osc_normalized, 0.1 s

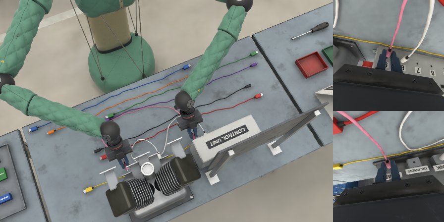R 967 -248 941, 57 1 -82, -1 100 0, 13. L 965 99 935, 57 0 -82, -1 100 0, 13. Base. Camera 1294 -197 2401, -31 15 -94, 41 91 1

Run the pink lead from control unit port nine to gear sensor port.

[0.020, 0.000, -0.001, 0.000, 0.000, 0.000, 0.99, 0.023, 0.001, -0.002, 0.000, 0.000, 0.000, 1.00, 0.000, 0.000, 0.000]
